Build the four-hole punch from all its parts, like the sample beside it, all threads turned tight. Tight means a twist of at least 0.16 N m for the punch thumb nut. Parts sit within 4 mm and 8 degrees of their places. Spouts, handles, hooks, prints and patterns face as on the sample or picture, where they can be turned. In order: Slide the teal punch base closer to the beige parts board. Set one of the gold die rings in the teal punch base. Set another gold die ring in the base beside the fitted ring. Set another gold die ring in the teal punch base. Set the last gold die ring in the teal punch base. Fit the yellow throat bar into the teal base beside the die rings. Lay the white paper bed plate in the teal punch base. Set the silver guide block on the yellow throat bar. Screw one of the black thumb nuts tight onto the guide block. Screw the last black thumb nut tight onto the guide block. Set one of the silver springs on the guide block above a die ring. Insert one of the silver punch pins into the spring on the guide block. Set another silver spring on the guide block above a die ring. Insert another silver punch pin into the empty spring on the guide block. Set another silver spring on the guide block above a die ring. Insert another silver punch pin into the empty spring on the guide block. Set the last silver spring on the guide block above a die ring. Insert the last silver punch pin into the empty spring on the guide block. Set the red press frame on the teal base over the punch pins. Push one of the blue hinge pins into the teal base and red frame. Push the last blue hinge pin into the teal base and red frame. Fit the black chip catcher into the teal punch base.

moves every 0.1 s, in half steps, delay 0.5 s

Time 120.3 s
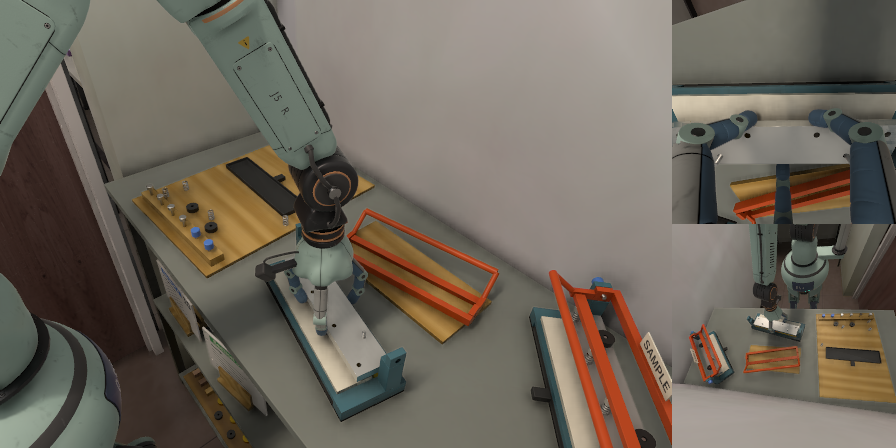C539 R496643371501600500508500600074t500457646i537519646m456524647e451506356

R500498500
R500494502t500506501i494497501m505497500
R498484502t500512501i489494501m510494500
R496472504t500512500i489494500m510494500
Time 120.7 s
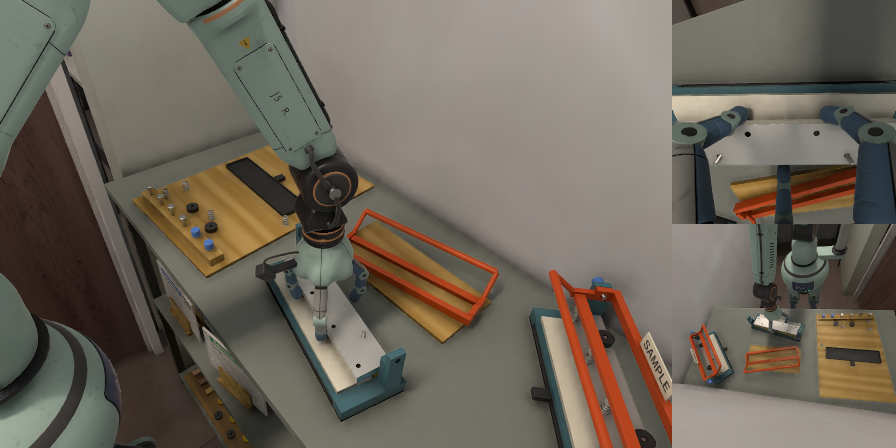C539 R496643371501600500508500600090t500447646i546526646m454527647e451506356

R487458513498498500500t500512500i490494500m510494500
R476448524t500513500i489494500m498501500
R464446540500496502500t500512500i489494500m495503500
R453452551500494502500t500502499i498499499m504498499
R442464562500494502500t500504498i494496498m515492498
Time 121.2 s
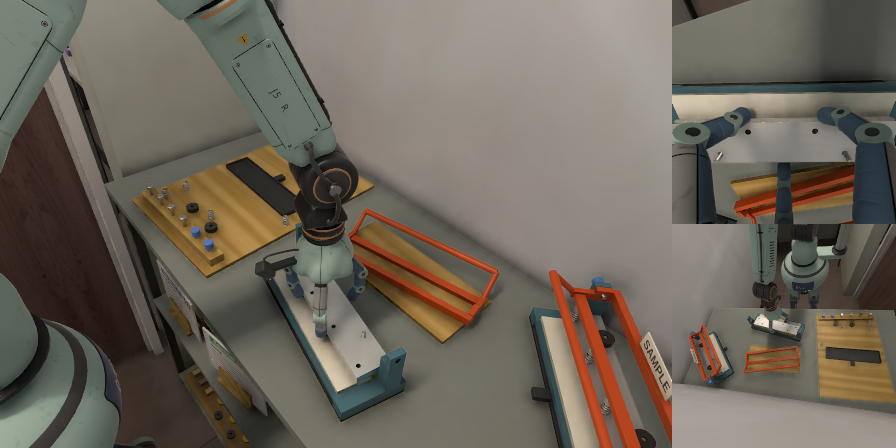C539 R496642371501600500508500600080t500452647i542524647m458524647e450505356

R435480569500494502500t500503500i496498500m510495500
R433492573500494500500i497498500m510494500
R431498575502494500500i498499501m503498501
R427500578502494502500m504497500
